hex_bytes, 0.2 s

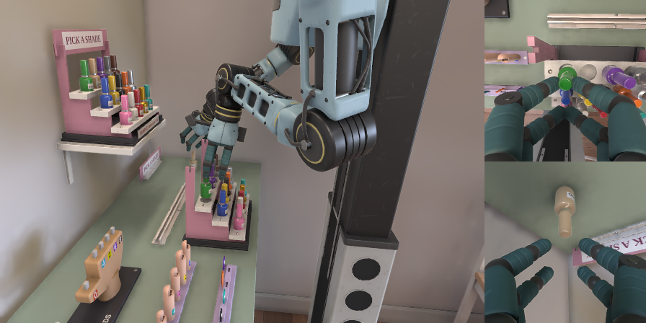R -168 412 1177, -46 81 35, -61 0 -79, 29, tips 18 -23 131, 19 23 131, -19 22 131, -19 -22 131. L -47 326 729, -18 98 -3, 6 4 100, 9, tips 19 13 131, 19 -12 131, -19 -6 128, -19 6 128. Base. Camera 511, 2 37 93, 100 -6 0

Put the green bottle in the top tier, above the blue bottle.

800800800800800800BD28008008008008008008008008008008008007F17EB85E820802802FFF800800800800800800800800800800800800800800800
